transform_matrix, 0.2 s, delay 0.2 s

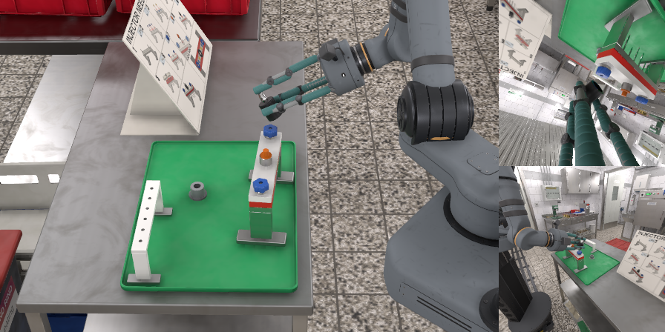R 589 -54 213, 63 66 -40, -48 -7 -87, 40. Camera -259 906 1090, 53 -56 -63, -74 -67 -3
matrix: 0.609 -0.479 0.632 0.589 -0.745 -0.074 0.663 -0.054 -0.270 -0.875 -0.402 0.213; gripper: 0.040

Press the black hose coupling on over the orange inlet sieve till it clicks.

matrix: 0.731 -0.166 0.662 0.551 -0.671 0.002 0.741 -0.010 -0.124 -0.986 -0.110 0.229; gripper: 0.030
